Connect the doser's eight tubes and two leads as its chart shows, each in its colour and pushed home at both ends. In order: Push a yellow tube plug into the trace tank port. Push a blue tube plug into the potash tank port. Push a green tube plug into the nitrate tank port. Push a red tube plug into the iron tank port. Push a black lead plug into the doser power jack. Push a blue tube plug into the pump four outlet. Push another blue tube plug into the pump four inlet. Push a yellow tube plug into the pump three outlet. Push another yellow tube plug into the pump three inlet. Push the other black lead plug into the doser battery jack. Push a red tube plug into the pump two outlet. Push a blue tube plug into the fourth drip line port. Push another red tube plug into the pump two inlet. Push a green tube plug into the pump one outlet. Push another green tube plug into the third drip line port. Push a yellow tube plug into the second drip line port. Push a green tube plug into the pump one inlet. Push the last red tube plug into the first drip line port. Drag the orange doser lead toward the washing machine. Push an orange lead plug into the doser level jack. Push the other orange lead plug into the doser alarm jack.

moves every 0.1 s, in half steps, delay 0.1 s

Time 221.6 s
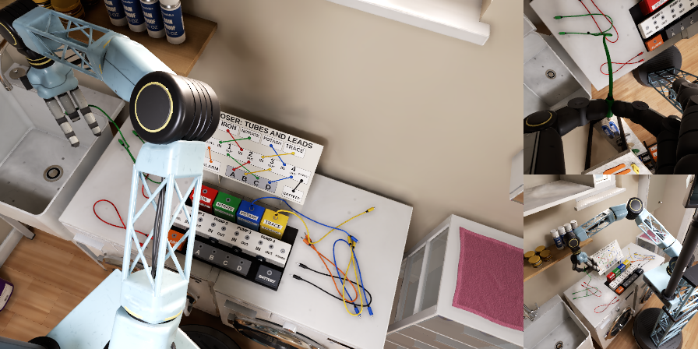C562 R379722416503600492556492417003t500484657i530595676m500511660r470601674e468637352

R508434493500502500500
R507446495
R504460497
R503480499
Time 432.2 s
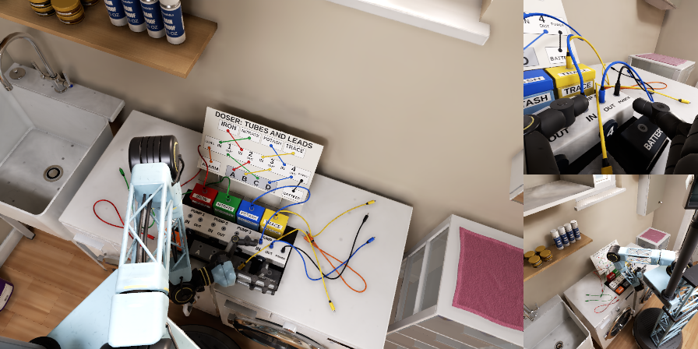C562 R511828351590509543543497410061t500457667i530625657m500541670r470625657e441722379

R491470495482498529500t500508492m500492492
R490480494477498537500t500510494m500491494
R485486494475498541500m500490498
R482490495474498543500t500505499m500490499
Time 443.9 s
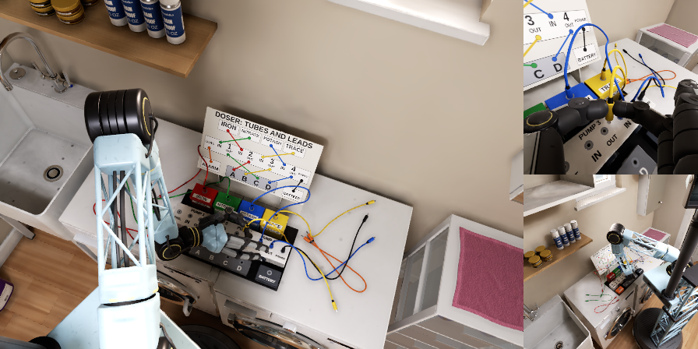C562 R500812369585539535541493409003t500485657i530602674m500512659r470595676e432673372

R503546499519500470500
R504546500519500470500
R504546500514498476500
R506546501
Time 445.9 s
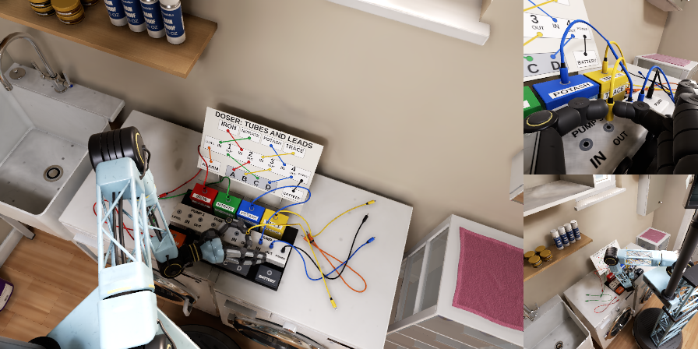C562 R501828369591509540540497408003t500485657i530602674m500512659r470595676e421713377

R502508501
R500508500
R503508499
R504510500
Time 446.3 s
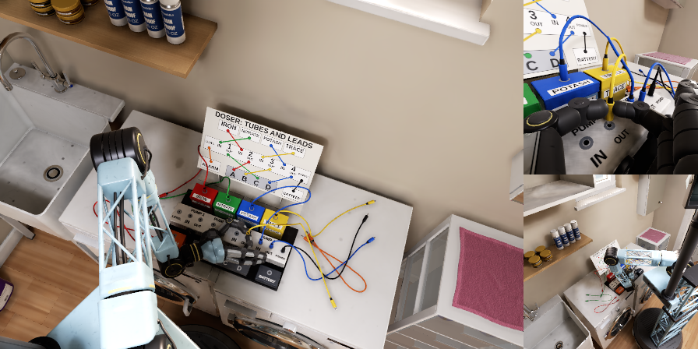C562 R502830369591510540540497408003t500485657i530602674m500512659r470595676e422714377

R504510500
R501510498
R498512499
R498512499
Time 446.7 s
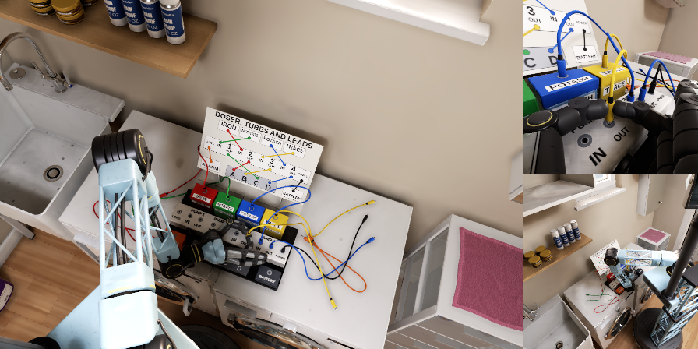C562 R502831369591510540540497408003t500485657i530602674m500512659r470595676e422716377

R498514499
R500516500
R500518500
R500520500
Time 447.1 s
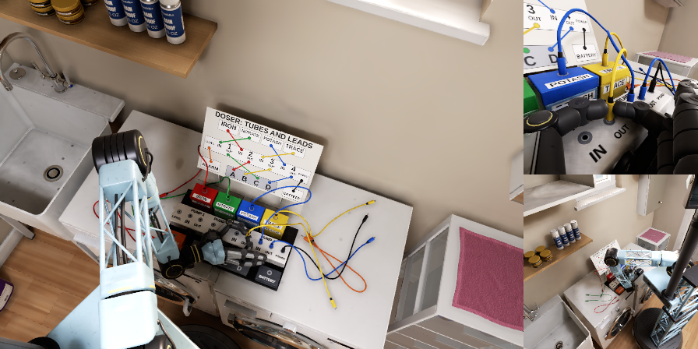C562 R502832369591510540540497408003t500485657i530602674m500512659r470595676e422717377

R502518501
hold
R502500501
hold
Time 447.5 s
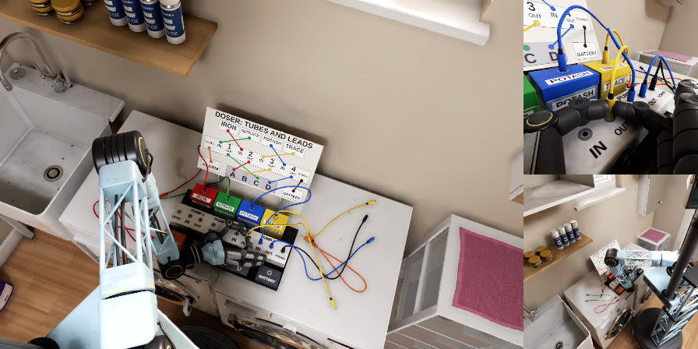C562 R501833369591510540540496409003t500485656i530602674m500511659r470595676e422717377

hold
hold
hold
hold
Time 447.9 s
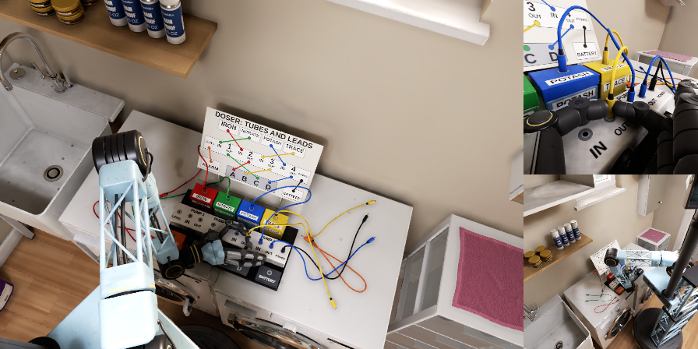C562 R501833369591510540540496409003t500485657i530602674m500511659r470595676e422717377

hold
R503502499
R501502498
R500506500
R500508500
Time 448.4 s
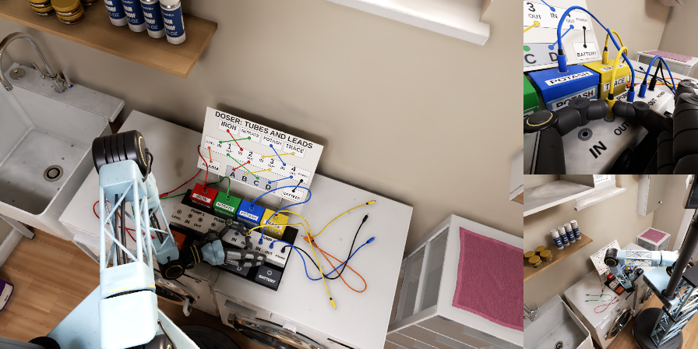C562 R501832369591510540540497409003t500485657i530602674m500511659r470595676e422717377

hold
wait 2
R501508498497498501500
R501506498496496500500
R499506497496494500500
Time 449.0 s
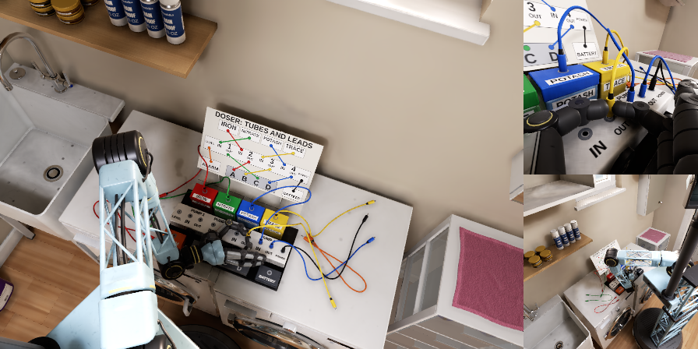C562 R501833369591511540541496409003t500485657i530602674m500511659r470595676e422717377

R497508496496496500500
R497510496496498500500
R499512497
R501514498
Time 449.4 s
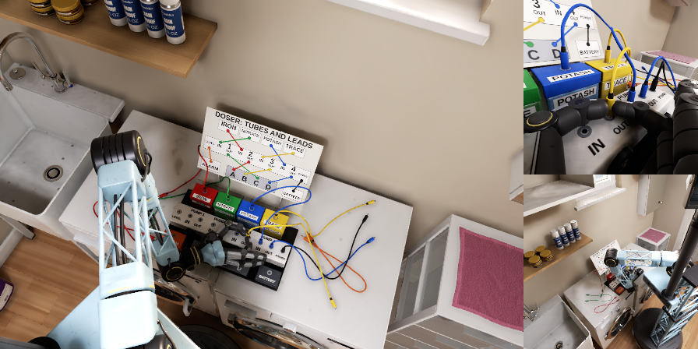C562 R501833369590512542543494410003t500485657i530602674m500511659r470595676e421717377

R501516498
R501518498
R501518498
R503518499
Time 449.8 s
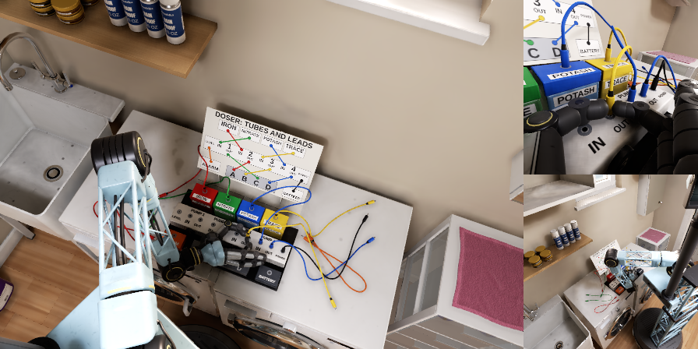C562 R501834369590512542543493410003t500485657i530602674m500512660r470595676e421718377

R503520499
hold
hold
R503516499t500508496i500504498m500486492
R503514499t500501499i500501500m500497499
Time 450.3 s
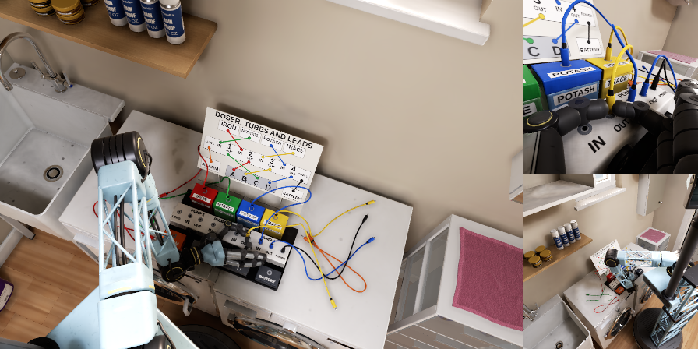C562 R501834369590512543544493410003t500485657i530602674m500512660r470595676e421718377

Rt500499500m500500501
Rm500501500
R503512499t500499500
R503510499503500499500t500498500m500501500
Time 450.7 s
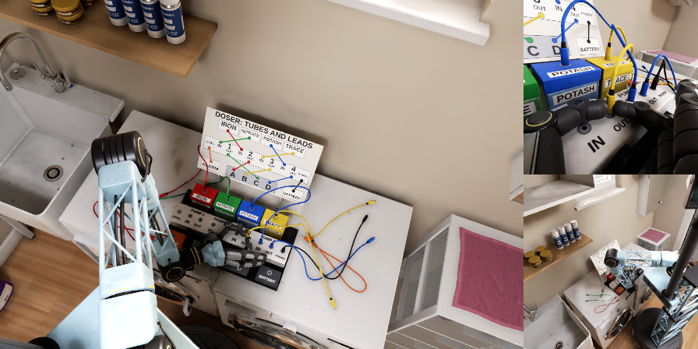C562 R501834369590513542543492410005t500484657i530601675m500513660r470594676e421717377

R504506500505500498500t500495501i500506497m500505500r500506497
R506500501506500497500t500494501m500506500r500507497
R508496502506500497500t500493501m500505500r500508496
R511492501507500495500i500501500m500501500r500508496
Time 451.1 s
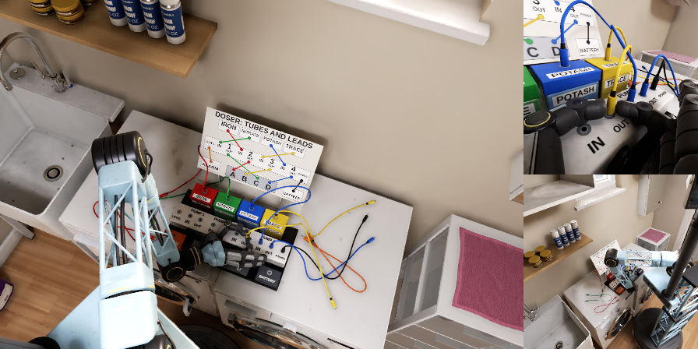C562 R501834369590512542543493410012t500482657i530604673m500517660r470595675e421718377

R509488500507500495500t500498500i500501500r500506497
R506488501506500497500t500501500i500504498r500507496
R503492502t500502500i500511492r500511493
R502496501503500499500t500502501i500512491r500515490
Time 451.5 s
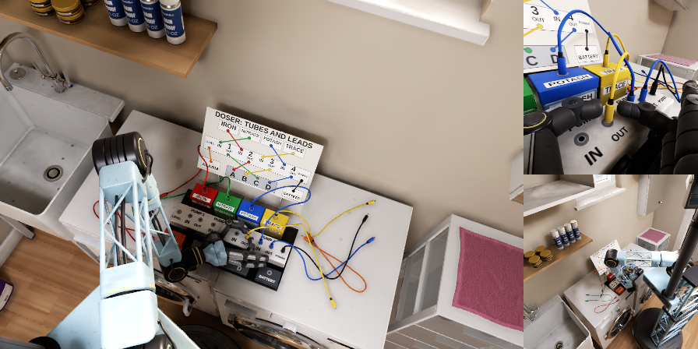C562 R503831369590508543543496410017t500478657i530607671m500518660r470604671e421719377

Ri500512491r500514491
Ri500509493r500510493
Ri500506495r500505496
R496500495502500497500r500502498
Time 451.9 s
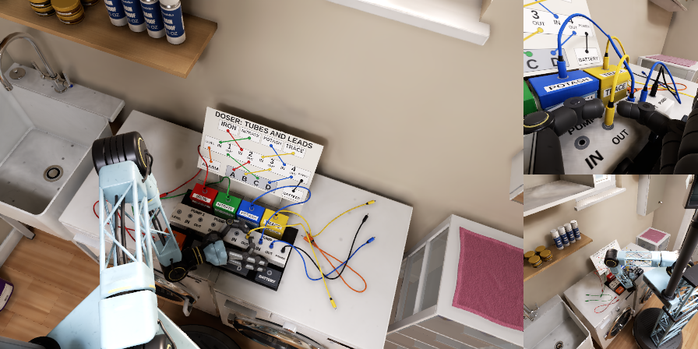C562 R503831369590507543543497410015t500479658i530621661m500518660r470622659e421718377

R493500492506500494500i500502498r500504496
R494500494
hold
Ri500503497r500503497
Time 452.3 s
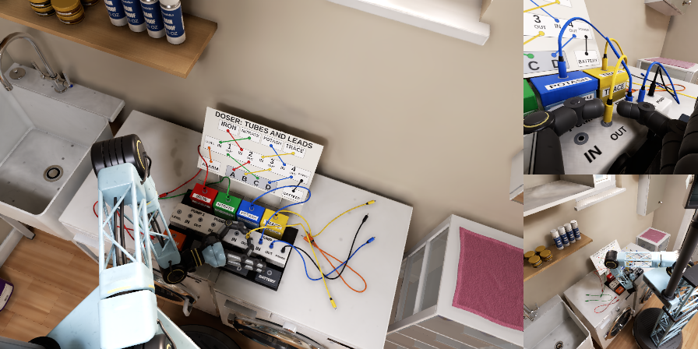C562 R502831368590504543543498410015t500480658i530623659m500518660r470621660e420721376

Rt500502500i500503497m500499500
Rt500505500m500496500
Rr500504496
Rt500501500i500503497m500496500
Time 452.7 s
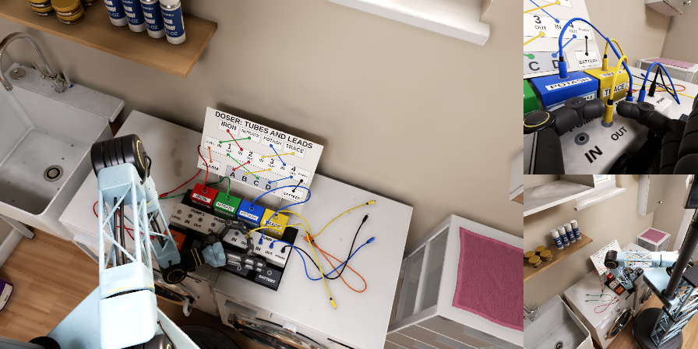C562 R502831368590504543543498410012t500481658i530622660m500517660r470620661e420721376

Rm500500501
Rt500504497i500501499m500492496r500503497
Rt500511494i500498501m500484490r500499500
Rt500515491i500495504m500478485r500496503
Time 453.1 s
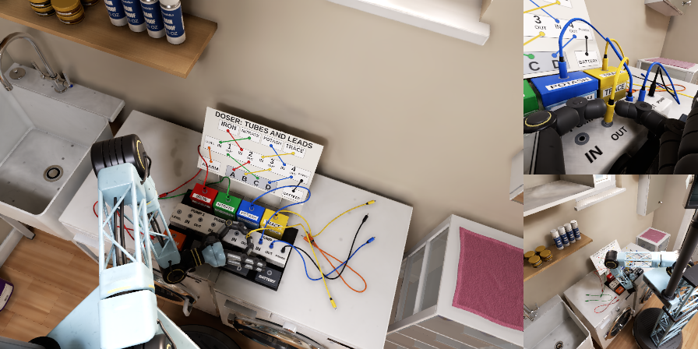C562 R502831368590504543543498410008t500482658i530621661m500514660r470619662e420721376

Ri500493505m500480487r500495504
Rt500514492i500495504m500479488r500496503
Ri500497502r500497502
hold
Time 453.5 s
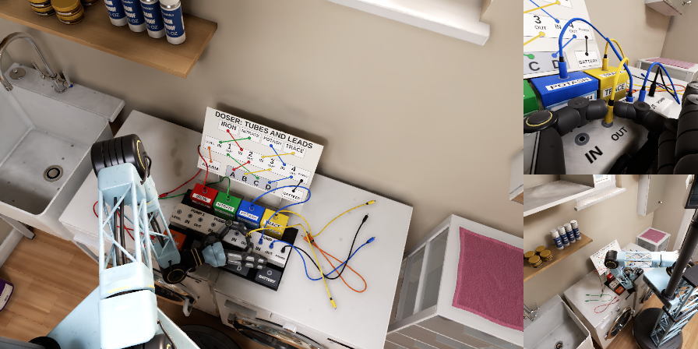C562 R502831369590504543543498410004t500484657i530609669m500512658r470611668e420721376

Ri500500499m500479487r500499501
R498500499
R497500498
R496500500
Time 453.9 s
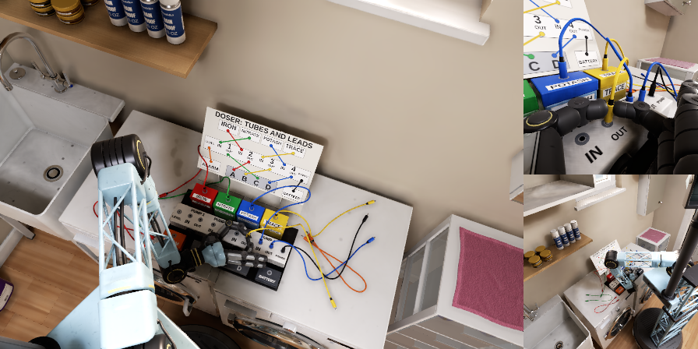C562 R502831368590504543543498410004t500484657i530604673m500512659r470607671e420721376

R496500500
R497500498
hold
R498500499
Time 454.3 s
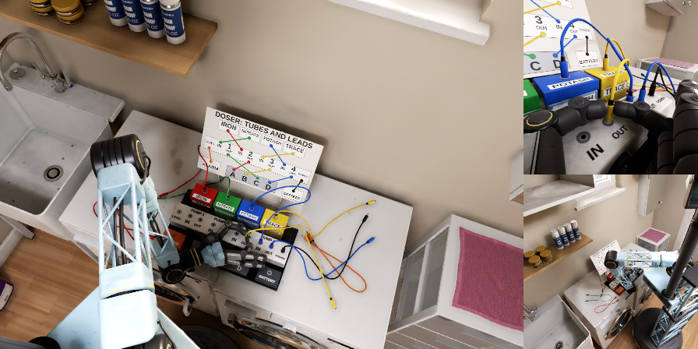C562 R501831368590504543543498410004t500485657i530603674m500512659r470608670e419721376

hold
hold
hold
R499500502498500499500
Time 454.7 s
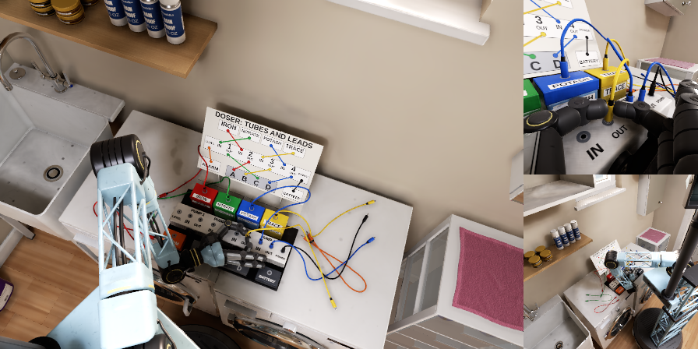C562 R501831368590504543543498410004t500485657i530603674m500512659r470608670e419721376

R499502502497500498500
R500506500
R500508500
R500512500
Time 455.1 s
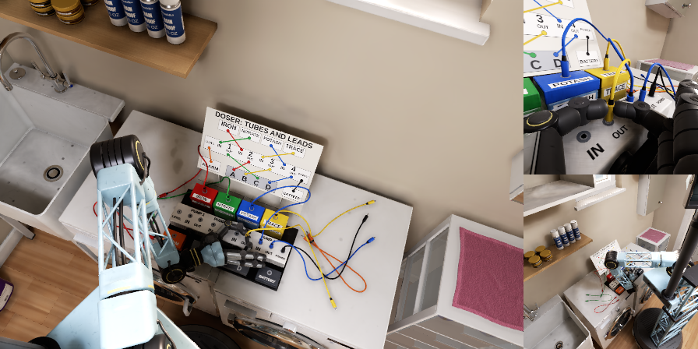C562 R501831369590503543543496410004t500485657i530603674m500512659r470608670e419721376

R500514500
R498514499
R498512499
hold
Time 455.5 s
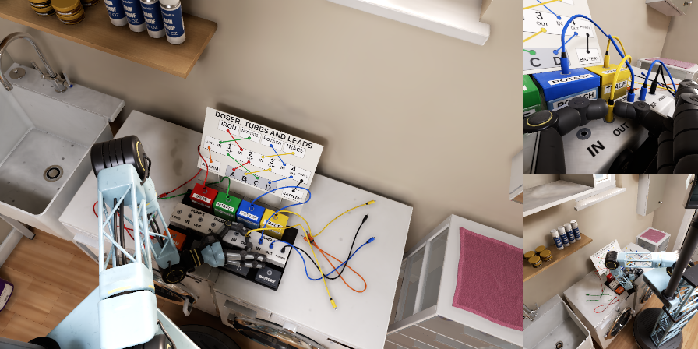C562 R501832369590505543543497410004t500485657i530603674m500512659r470608670e420722376

hold
hold
hold
R500500500500500500500
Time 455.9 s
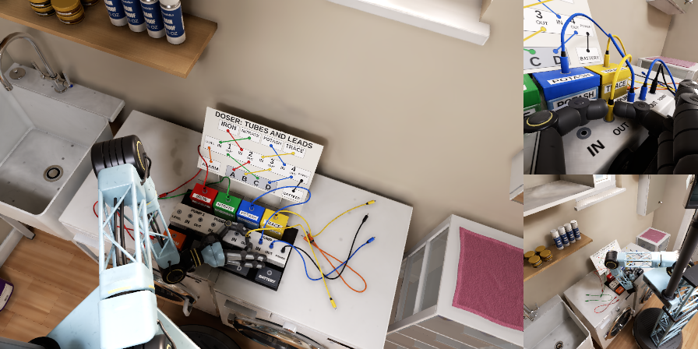C562 R501832369590505543543497410004t500485657i530603674m500512659r470608670e420722376

hold
hold
hold
R500500500500500500500
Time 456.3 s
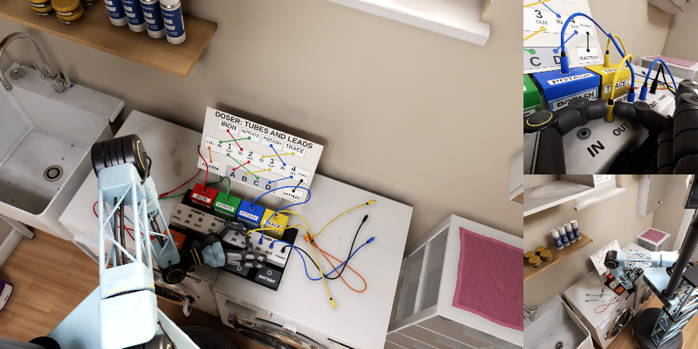C562 R501832369590505543544497410004t500485657i530603674m500512659r470608670e420721376

hold
hold
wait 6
Rt500509495i500504498m500486492
Rt500502499i500501499m500496499
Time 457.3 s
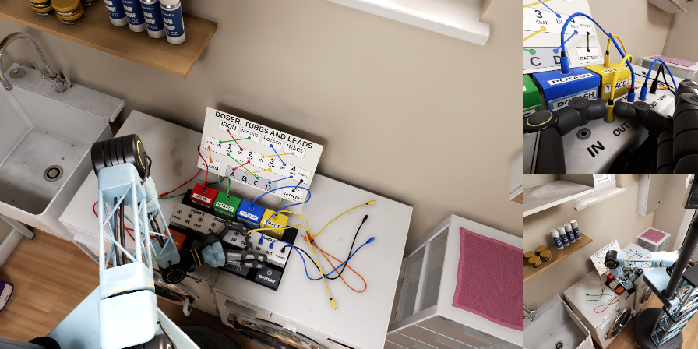C562 R501832369590506544544497410004t500485657i530603674m500512659r470608670e420721376

Rt500499500i500499500m500499500
Ri500499501m500500499
Rt500499499m500500499
Rm500500499
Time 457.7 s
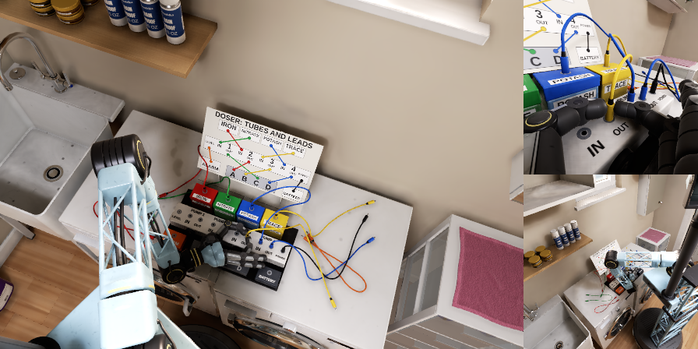C562 R501832369590506544544497410007t500483658i530603673m500514660r470608670e420721376

Rt500496500i500503498m500504500r500503498
Rt500494500i500511493m500506500r500509494
Ri500511492m500507500r500512491
Rt500498500i500511492m500503500r500510492
